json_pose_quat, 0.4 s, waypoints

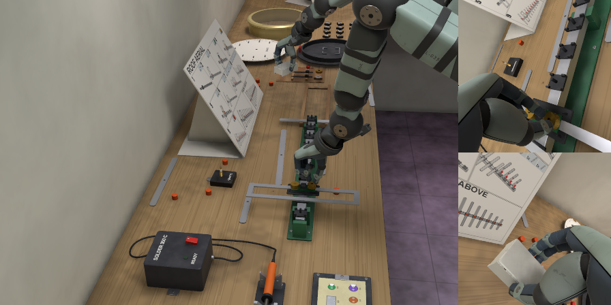R 569 -566 924, 0 0 -100, 80 -60 0, 32, tips 13 16 104, 20 61 105, 5 61 105, -9 36 47. L 439 21 886, -4 3 -100, -87 49 5, 0, tips 12 -30 104, 13 -49 105, 6 -37 62, -9 -34 55. Base. Camera 371 1168 1638, 19 -84 -51, -98 -20 -5
{"right": {"position": [0.569, -0.566, 0.924], "rotation": [0.001, 0.896, 0.445, 0.001], "gripper": 0.032, "thumb": [0.013, 0.016, 0.104], "index": [0.020, 0.061, 0.105], "middle": [0.005, 0.061, 0.105], "ring": [-0.009, 0.036, 0.047]}, "left": {"position": [0.439, 0.021, 0.886], "rotation": [0.013, 0.502, -0.864, -0.023], "gripper": 0.000, "thumb": [0.012, -0.030, 0.104], "index": [0.013, -0.049, 0.105], "middle": [0.006, -0.037, 0.062], "ring": [-0.009, -0.034, 0.055]}, "base": [0.000, 0.000, 0.000]}

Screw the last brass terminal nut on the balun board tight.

{"right": {"position": [0.570, -0.565, 0.925], "gripper": 0.018, "thumb": [0.015, 0.042, 0.097], "index": [0.018, 0.047, 0.102], "middle": [0.004, 0.048, 0.101], "ring": [-0.008, 0.035, 0.047]}, "left": {"position": [0.440, 0.021, 0.877], "rotation": [0.012, 0.497, -0.867, -0.022], "thumb": [0.012, -0.029, 0.105], "index": [0.013, -0.048, 0.106], "ring": [-0.009, -0.034, 0.054]}}
